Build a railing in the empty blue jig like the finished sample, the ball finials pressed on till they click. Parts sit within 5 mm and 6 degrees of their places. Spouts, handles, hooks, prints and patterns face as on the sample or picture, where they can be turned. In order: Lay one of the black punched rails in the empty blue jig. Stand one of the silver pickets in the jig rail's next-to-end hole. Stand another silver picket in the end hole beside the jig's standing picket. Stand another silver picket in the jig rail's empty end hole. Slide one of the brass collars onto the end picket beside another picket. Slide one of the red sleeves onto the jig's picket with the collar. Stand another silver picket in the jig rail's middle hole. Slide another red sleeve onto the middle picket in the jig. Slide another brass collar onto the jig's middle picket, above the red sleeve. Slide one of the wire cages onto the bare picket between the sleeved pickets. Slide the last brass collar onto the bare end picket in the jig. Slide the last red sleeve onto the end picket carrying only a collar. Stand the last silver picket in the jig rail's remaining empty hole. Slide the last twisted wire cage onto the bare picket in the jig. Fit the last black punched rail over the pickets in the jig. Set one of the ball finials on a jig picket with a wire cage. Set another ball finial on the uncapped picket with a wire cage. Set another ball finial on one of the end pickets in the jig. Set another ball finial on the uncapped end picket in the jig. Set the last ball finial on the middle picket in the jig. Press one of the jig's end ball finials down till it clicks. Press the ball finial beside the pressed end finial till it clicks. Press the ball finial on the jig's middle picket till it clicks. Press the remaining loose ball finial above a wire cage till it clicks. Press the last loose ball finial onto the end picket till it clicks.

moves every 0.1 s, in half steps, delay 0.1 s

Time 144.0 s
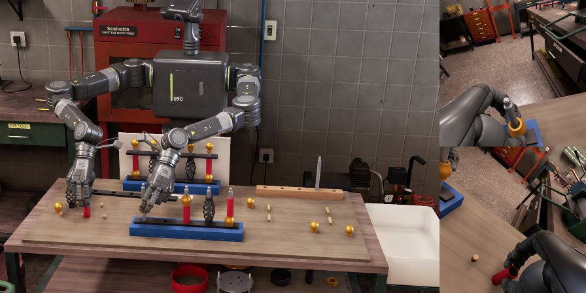C520 R400701654500600495493495400012t515531625i523558626m506558625r490543556l478542551e360640747 L449695632459591491488504599023t515475625i524437626m507437625r489458556l478458551e527642712

L501520502
L502506503
hold
hold
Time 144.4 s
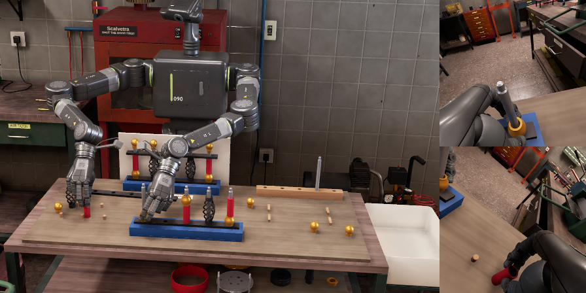C520 R400701654500600495493495400012t515531625i523558626m506558625r490543556l478542551e360640747 L449699632459591491488505599023t515475625i524437626m507437625r489458556l478458551e527644712

hold
Rt501512496i499493498m500496498 Lt501493499i499505499m500502500
L503496501t499500500i500501500m500501500
L503494501t500501500i500499500m500499500
L501490502t500501500i500498500m500498500
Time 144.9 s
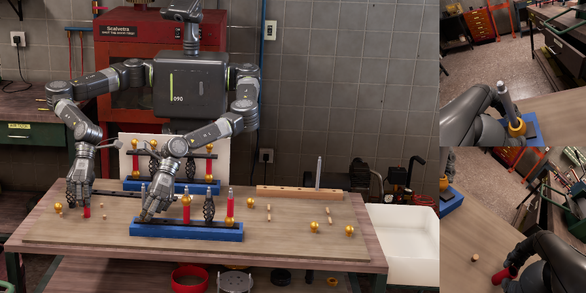C520 R400701654500600495493495400012t515531624i524558626m506559625r490543556l478542551e360640747 L449699632459591491488505599025t515477625i524437627m507437626r489458556l478458551e527644712

L502474503t500501500i500498500m500497500
L502452503t500502500i500497500m500497500
L504424502t500507499i500489499m500491499r500501502l501502502
L501402502i500489499m500490500r500502506l500501503e507446496
